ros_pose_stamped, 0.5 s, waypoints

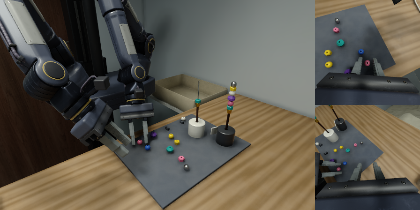R 529 -192 896, 42 50 -76, 77 -64 0, 34. L 432 -84 805, 47 -26 -84, -49 -87 0, 31. Base. Camera 875 -366 1189, -70 57 -44, 64 77 -2
right_pose: {position: {x: 0.5289, y: -0.1922, z: 0.8958}, orientation: {x: -0.850, y: -0.396, z: -0.313, w: 0.147}}
right_gripper: {position: 0.0339}
left_pose: {position: {x: 0.4321, y: -0.0844, z: 0.8050}, orientation: {x: 0.928, y: -0.245, z: 0.272, w: 0.070}}
left_gripper: {position: 0.0309}
base: {forward: 0.0000, left: 0.0000, turn_left: 0.000}

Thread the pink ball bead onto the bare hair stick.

left_pose: {position: {x: 0.4324, y: -0.0840, z: 0.8042}, orientation: {x: 0.928, y: -0.245, z: 0.272, w: 0.070}}
left_gripper: {position: 0.0128}
base: {forward: 0.0001, left: 0.0000, turn_left: 0.000}
